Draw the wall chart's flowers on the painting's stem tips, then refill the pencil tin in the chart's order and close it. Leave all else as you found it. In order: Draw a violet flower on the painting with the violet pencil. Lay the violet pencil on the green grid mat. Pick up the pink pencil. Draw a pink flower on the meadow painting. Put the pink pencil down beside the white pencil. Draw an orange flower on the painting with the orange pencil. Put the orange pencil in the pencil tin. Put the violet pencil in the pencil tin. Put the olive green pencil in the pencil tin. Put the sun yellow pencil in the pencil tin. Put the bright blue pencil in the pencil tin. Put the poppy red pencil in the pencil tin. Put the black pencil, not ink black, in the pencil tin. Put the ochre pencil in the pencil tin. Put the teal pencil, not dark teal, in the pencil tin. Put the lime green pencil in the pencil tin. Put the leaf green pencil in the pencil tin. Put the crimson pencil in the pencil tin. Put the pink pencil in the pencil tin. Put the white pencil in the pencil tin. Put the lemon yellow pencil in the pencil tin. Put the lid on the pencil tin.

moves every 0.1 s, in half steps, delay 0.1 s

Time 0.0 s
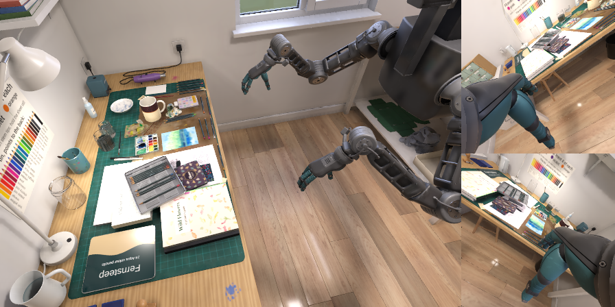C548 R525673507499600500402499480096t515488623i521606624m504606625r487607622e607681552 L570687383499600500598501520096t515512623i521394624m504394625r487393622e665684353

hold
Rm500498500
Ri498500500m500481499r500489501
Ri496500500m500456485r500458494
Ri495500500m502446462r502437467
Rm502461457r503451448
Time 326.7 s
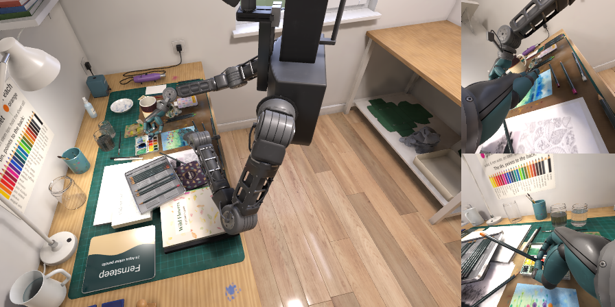C548 R396712472511571430401500483000t517536606i519553607m506545562r490544556e500676539 L445717456490598516552519417029t556396574i527356597m504346601r482354597e496689344

L471442417493514495500r500500499
R500502500 L473444415493514495500r500500499
L473442415493514495500
L473444415491514495500r500500501
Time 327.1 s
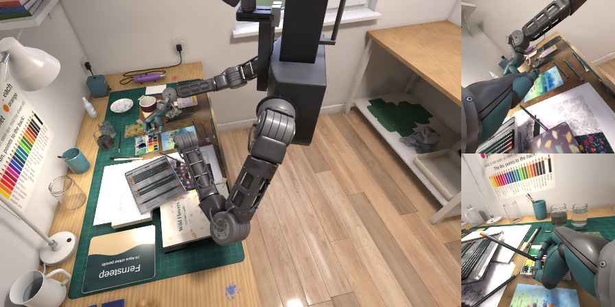C548 R396712472511571430401500483000t517536606i519553607m506545562r490544556e500676539 L439704438494599512543513411029t556396574i527357597m504346602r482355597e491675330

L473446415491514495500
L473446415493514495500
L475446415493514495500r500499499
R500500500 L475444415491514495500
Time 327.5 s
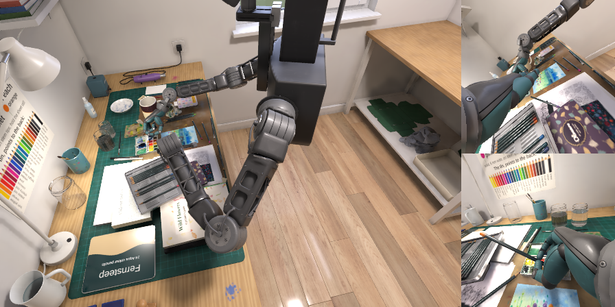C548 R396712472511571430401500483000t517536606i519553607m506545562r490544556e500676539 L434692420498600506534507406029t556396574i527357597m504346602r482355597e491661320

L475444415491514495500r500499498
L473446415491514497500
L473446415491514497500
L475446417491514497500r500499498
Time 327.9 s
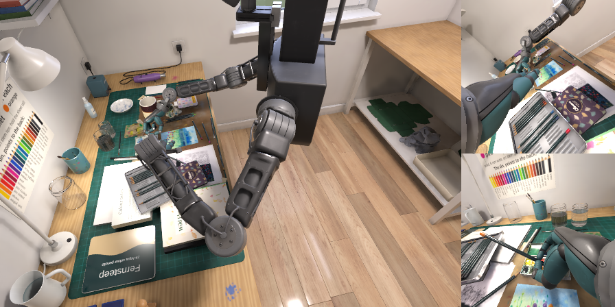C548 R396712472511571430401500483000t517536606i519553607m506545562r490544556e500676539 L428681402500600500523500403029t556396574i527357597m504346602r483356599e492650314

L478452426493512497500r500499498
L480460438494510499500r500498497
L487472455496508499500
L491482471496506499500r500497497
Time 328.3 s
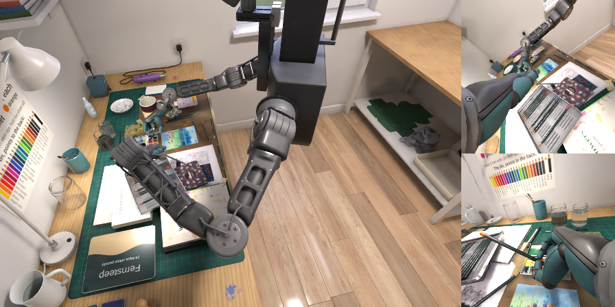C548 R396712472511571430401500483000t517536606i519553607m506545562r490544556e500676539 L424671387501600495515495401029t556396574i527357597m504346602r483357601e492645312

L496492486
Lr499497496
hold
Lr500500499
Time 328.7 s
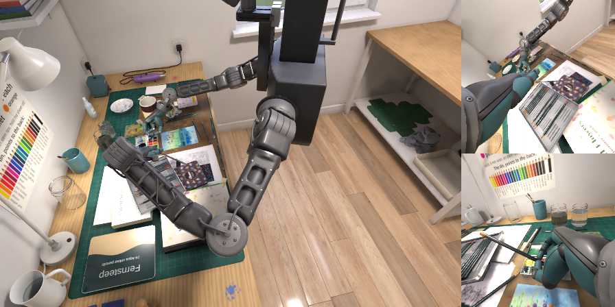C548 R396712472512571430401500483000t517536606i519553607m506545562r490544556e500676539 L423669384501600494513494401029t556396574i527357597m504346602r482354597e491645313

R500498500 Lr500501501
R502486498500498500500
R507472491502494500500
R517470479506484501500 L500500500
